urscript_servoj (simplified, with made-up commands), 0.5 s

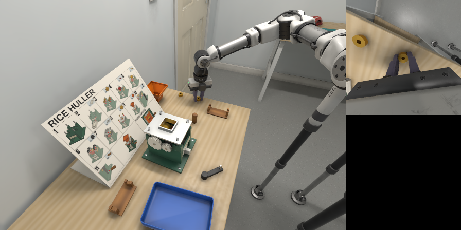R joints 88 90 -111 100 -94 69 -96, 619 -318 14, 0 1 -100, -95 -32 0, 24. Torso joints 651. Base. Camera 669 437 614, 8 -71 -69, -100 -9 -2
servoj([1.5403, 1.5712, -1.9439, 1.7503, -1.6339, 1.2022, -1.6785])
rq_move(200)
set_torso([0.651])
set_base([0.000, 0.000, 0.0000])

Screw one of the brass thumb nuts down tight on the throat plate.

servoj([1.5460, 1.6504, -1.8726, 1.8341, -1.5650, 1.2566, -1.7360])
rq_move(254)
set_base([0.000, 0.000, -0.0001])
